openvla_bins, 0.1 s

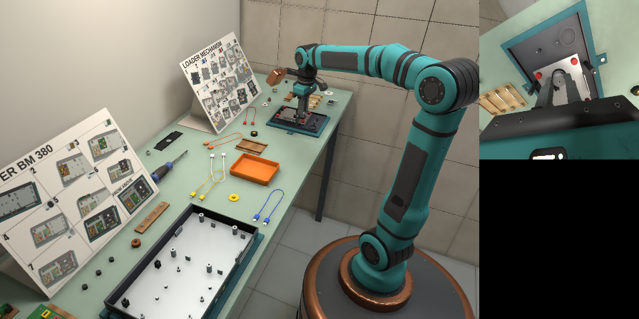R 252 -196 1463, 0 81 59, -60 48 -65, 23. Base. Camera 1613, 0 -81 -59

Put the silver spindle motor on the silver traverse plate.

128 129 129 128 128 128 40 128 128 128
